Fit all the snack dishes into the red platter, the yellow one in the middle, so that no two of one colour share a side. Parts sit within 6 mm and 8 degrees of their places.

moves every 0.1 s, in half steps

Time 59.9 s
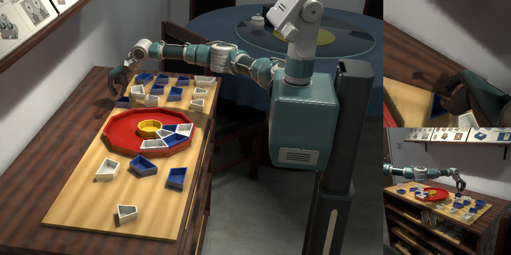C529 R435720706501600499408501539014t515533624i523561626m506562625r490541565l479539559e536664669

hold
hold
hold
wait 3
R503496496
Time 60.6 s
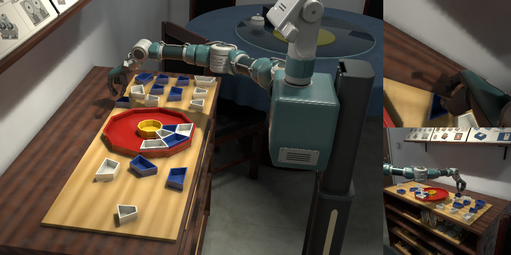C529 R435720706500600500408500539014t515533624i523561626m506562625r490541565l479539559e535664669

hold
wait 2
R503502496
R505508497
R505516497502500502500
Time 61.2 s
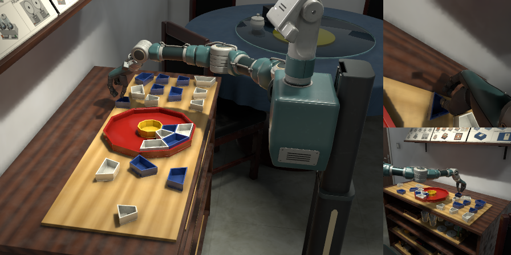C529 R435721706500600500408500539014t515533624i523561626m506562625r490541565l479539559e535664669

R505520497
R505520497
R503518496t500502500i500496499m500498500
R501512496t500504500i500494499m500496500
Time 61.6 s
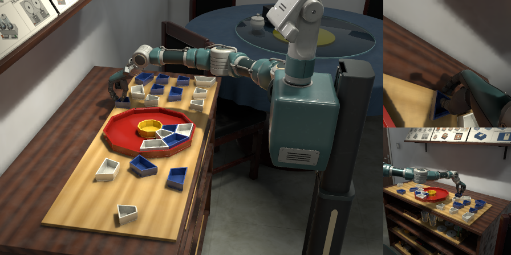C529 R435726706499600501408499539012t515533624i523559625m506561625r490541565l479539559e536666669

R503506496i500495500
Rt500504500i500496500m500496500
Rt500504500i500496500m500496500
Ri500495500m500496500
